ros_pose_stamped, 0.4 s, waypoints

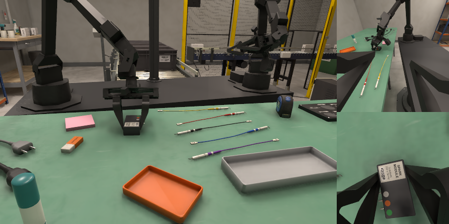R 427 -215 19, 48 -9 -87, -19 -98 0, 43. L 249 194 199, 0 -98 -21, -96 6 -28, 66. Camera 968 -283 275, -89 28 -37, 29 96 2
right_pose: {position: {x: 0.4272, y: -0.2151, z: 0.0185}, orientation: {x: 0.962, y: -0.094, z: 0.253, w: 0.023}}
right_gripper: {position: 0.0433}
left_pose: {position: {x: 0.2491, y: 0.1935, z: 0.1987}, orientation: {x: 0.465, y: -0.623, z: 0.506, w: 0.374}}
left_gripper: {position: 0.0660}

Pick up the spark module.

right_pose: {position: {x: 0.4266, y: -0.2157, z: 0.0202}, orientation: {x: 0.963, y: -0.094, z: 0.252, w: 0.023}}
right_gripper: {position: 0.0333}
left_pose: {position: {x: 0.2500, y: 0.1934, z: 0.1967}, orientation: {x: 0.471, y: -0.624, z: 0.499, w: 0.374}}
left_gripper: {position: 0.0612}
